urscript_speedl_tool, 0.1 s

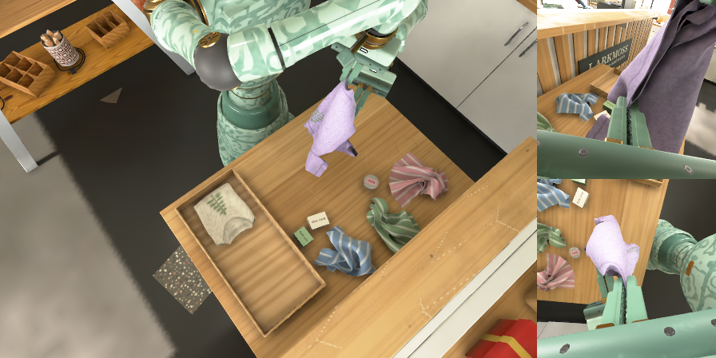R 166 559 439, -11 99 5, -88 -12 47, 4. L 204 682 425, -45 31 -84, -88 1 48, 3. Base. Camera 1011, -1 94 34, 100 1 0

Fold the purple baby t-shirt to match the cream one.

speedl(in_tool([0.025, 0.010, 0.005, 0.03, 0.13, -0.58]), a=5) # right
rq_move(253) # right
speedl(in_tool([0.004, -0.009, -0.017, -0.07, -0.13, 0.03]), a=5) # left
rq_move(248) # left
set_base([0.000, 0.000, 0.00])
